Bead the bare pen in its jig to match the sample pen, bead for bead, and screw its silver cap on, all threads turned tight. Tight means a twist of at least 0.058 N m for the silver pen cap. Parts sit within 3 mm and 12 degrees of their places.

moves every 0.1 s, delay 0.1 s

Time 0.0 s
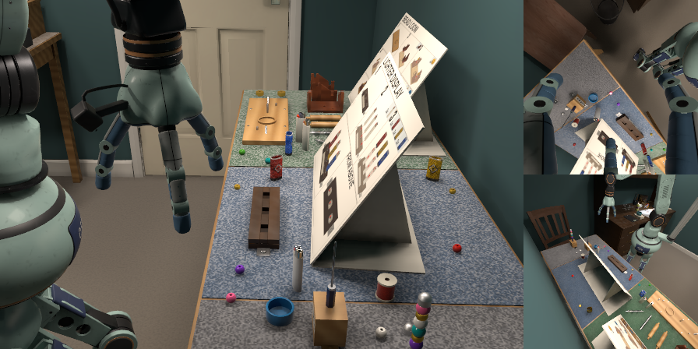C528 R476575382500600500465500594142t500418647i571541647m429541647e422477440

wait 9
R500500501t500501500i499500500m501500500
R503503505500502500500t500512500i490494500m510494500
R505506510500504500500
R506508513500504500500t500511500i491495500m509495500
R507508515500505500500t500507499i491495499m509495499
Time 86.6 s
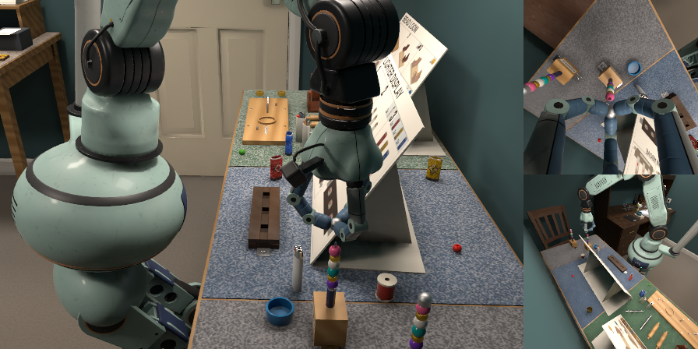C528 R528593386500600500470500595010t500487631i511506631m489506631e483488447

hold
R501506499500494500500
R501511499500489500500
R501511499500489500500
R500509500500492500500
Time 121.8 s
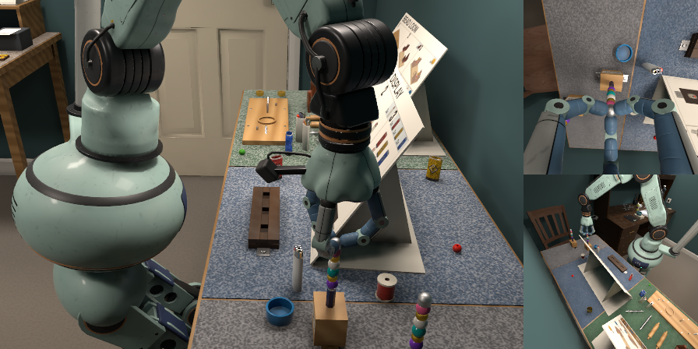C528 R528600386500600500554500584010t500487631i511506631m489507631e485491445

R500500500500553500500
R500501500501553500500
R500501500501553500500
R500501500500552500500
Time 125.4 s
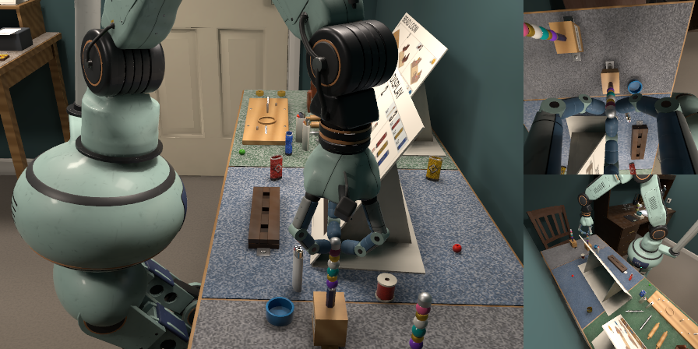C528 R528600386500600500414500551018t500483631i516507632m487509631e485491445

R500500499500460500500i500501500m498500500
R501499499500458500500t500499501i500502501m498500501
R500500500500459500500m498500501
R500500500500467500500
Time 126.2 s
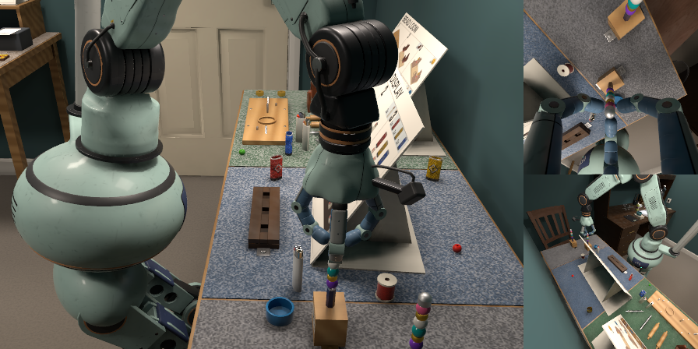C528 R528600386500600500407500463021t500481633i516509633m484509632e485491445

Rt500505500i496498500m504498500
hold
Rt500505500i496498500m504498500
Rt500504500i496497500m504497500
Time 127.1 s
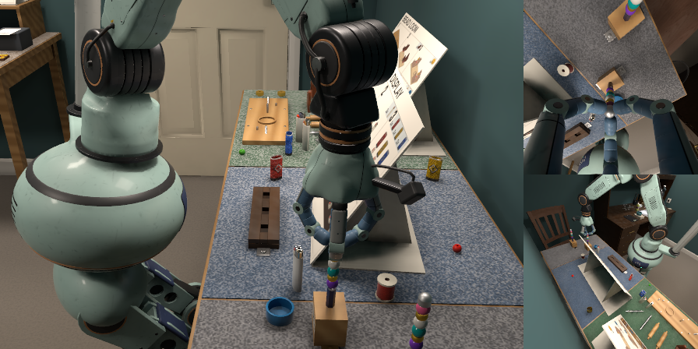C528 R528600386500600500407500463012t500486632i511506633m487507633e485491445

R500500500500512500500t500507496i491495493m509494493
R500500500500524500500
R500500500500537500500
R500500500500546500500i491496494
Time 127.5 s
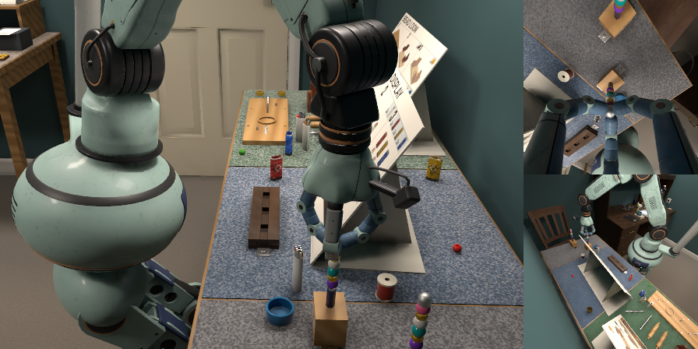C528 R528600386500600500402500481009t500487632i511505632m489508632e485491445

R500500500500550500500
R500501500500549500500i490499494m507490493
R500501500500541500500
R500501500500531500500i488501494m506487493
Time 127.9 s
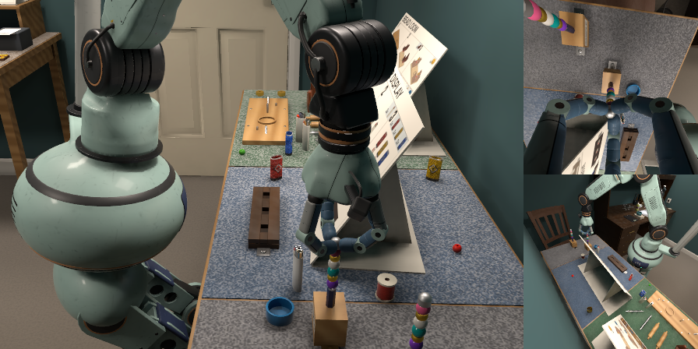C528 R528600386500600500414500550010t500487632i512502632m491511632e485491445

R501501500500517500500t500508495i486501492m507485491
R501501500500506500500t500509494i485502491m508483489
Ri484502491m508482489
Rm508481489
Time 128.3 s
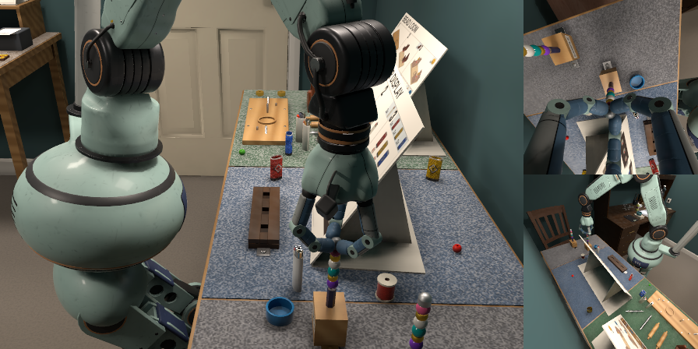C528 R528600386500600500432500573010t500488632i512501631m491512632e485491445

Rt500507495i489498493m508487491
Rt500502499i496501498m502495498
Rt500499500i501501500m499501500
Rt500497500i503502500m497502500
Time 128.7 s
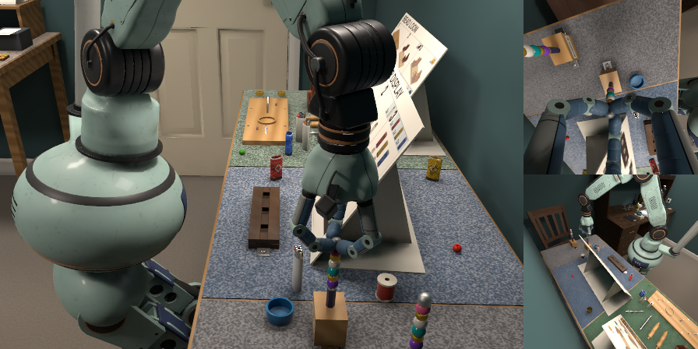C528 R528600386500600500432500573010t500487632i512501631m491512632e485491445

Rt500495500i505503500m495502500
R500500500t500490500i509508500m490502500
Rt500492501i507508501m492499501
Ri504507501m494498501
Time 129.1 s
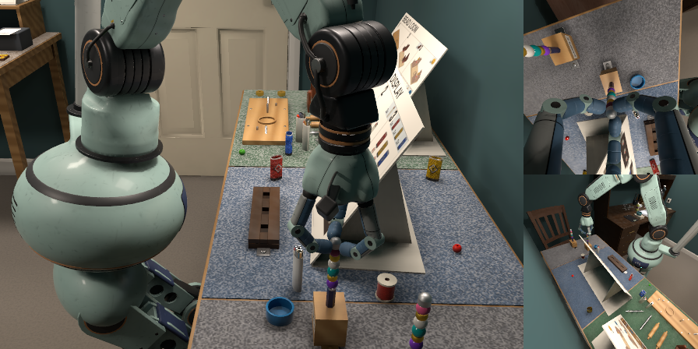C528 R528601386500600500432500573020t500482632i516504631m487514632e485491445

hold
hold
Rm499499500
hold
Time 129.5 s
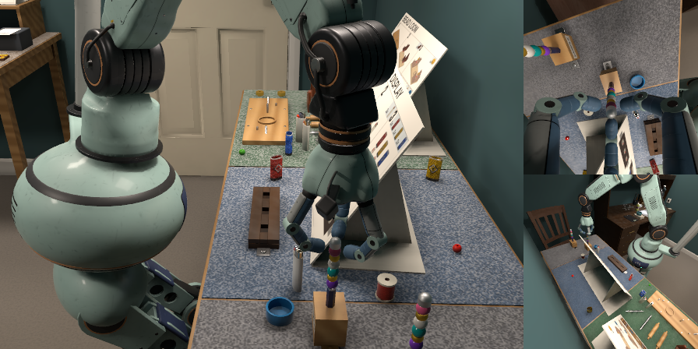C528 R528601386500600500432500573030t500477633i520511632m481512633e485491445

hold
R500492500
R500483500
R498472502
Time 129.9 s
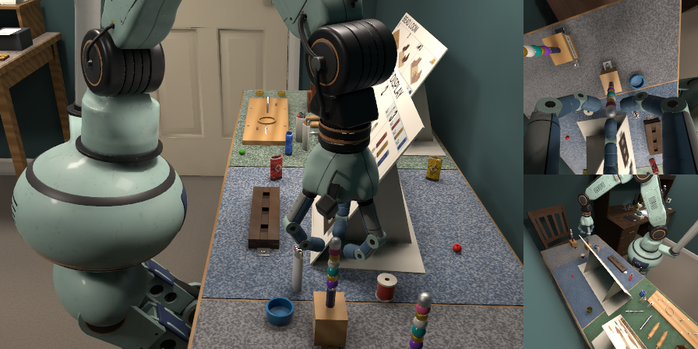C528 R528598386500600500432500573030t500477633i520511632m480511633e484490446

R494462506
R486462515
R480466522
R479475523
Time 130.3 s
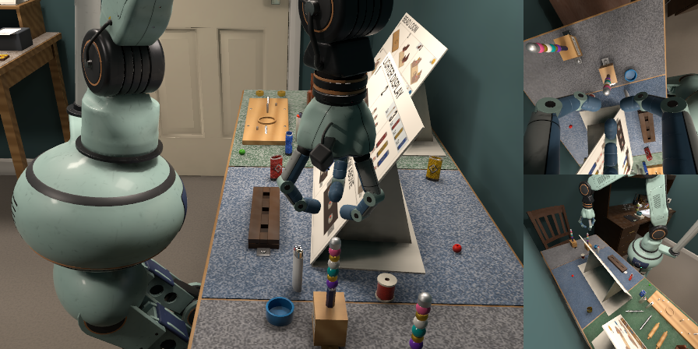C528 R525585389501600500432500573030t500477633i520511632m480511633e479484452

R481482521
R486489515
R491493509
hold
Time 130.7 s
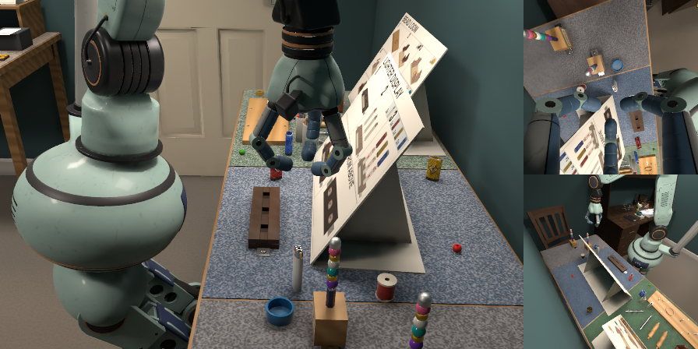C528 R517576398501600500432501573030t500477633i520511632m480511633e471478462

hold
hold
R500500500
hold
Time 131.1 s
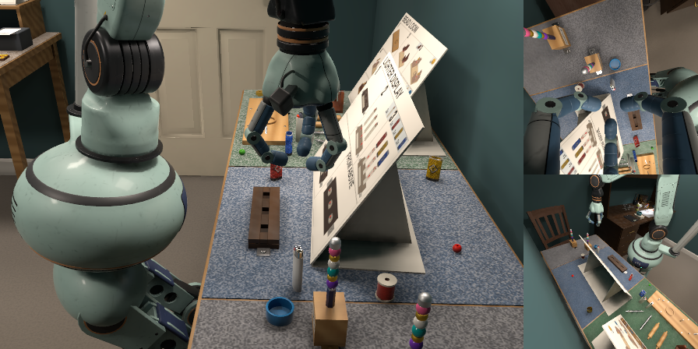C528 R516576398500600500432500573030t500477633i520511632m480511633e470478463

hold
hold
hold
hold
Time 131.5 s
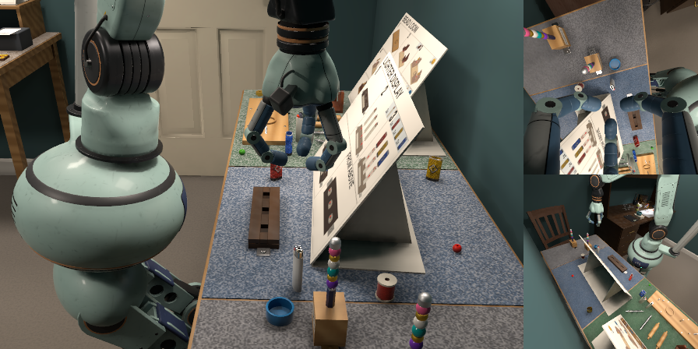C528 R516576398500600500432500573030t500477633i520511632m480511633e470478463

hold
hold
hold
hold
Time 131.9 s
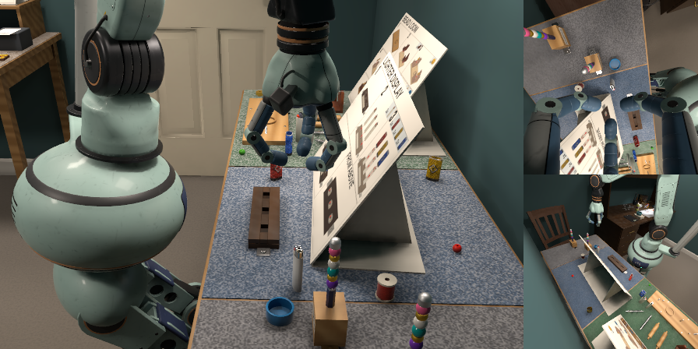C528 R516576398500600500432500573030t500477633i520511632m480511633e470478463

done
